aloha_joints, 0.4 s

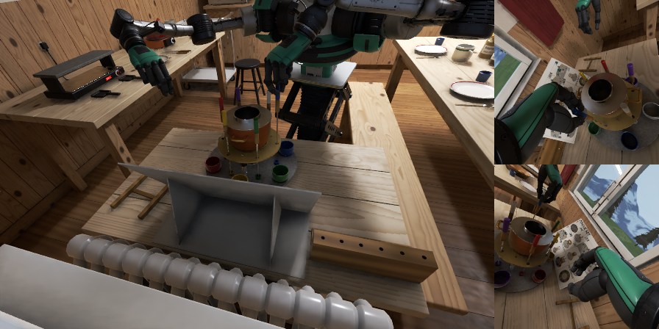R joints 97 39 -62 50 118 -83 -64, 657 -229 994, 6 24 -97, 26 93 25, 22, tips 15 28 124, 23 65 126, 6 65 125, -10 41 66, -22 39 59. L joints 116 52 -88 118 81 -66 41, 504 74 998, 2 -2 -100, -86 51 -3, 6, tips 15 -35 125, 24 -56 126, 6 -56 126, -10 -41 63, -21 -39 57. Torso joints 178. Base. Camera 1034 368 1261, -58 -47 -67, -58 81 -7
[2.033, 0.907, -1.537, 2.064, 1.408, -1.160, 0.709, 0.06, 0.015, -0.035, 0.125, 0.024, -0.056, 0.126, 0.006, -0.056, 0.126, -0.010, -0.041, 0.063, -0.021, -0.039, 0.057, 1.685, 0.689, -1.087, 0.867, 2.055, -1.457, -1.118, 0.23, 0.015, 0.028, 0.124, 0.023, 0.065, 0.126, 0.006, 0.065, 0.125, -0.010, 0.041, 0.066, -0.022, 0.039, 0.059, 0.178, 0.000, 0.000, 0.000]

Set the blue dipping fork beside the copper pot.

[1.994, 0.922, -1.601, 2.099, 1.324, -1.094, 0.748, 0.00, 0.015, -0.038, 0.124, 0.024, -0.055, 0.125, 0.006, -0.055, 0.125, -0.010, -0.040, 0.063, -0.021, -0.039, 0.058, 1.686, 0.689, -1.087, 0.868, 2.055, -1.457, -1.118, 0.23, 0.015, 0.029, 0.125, 0.023, 0.065, 0.126, 0.006, 0.065, 0.125, -0.010, 0.041, 0.066, -0.021, 0.039, 0.060, 0.178, 0.000, 0.000, 0.000]
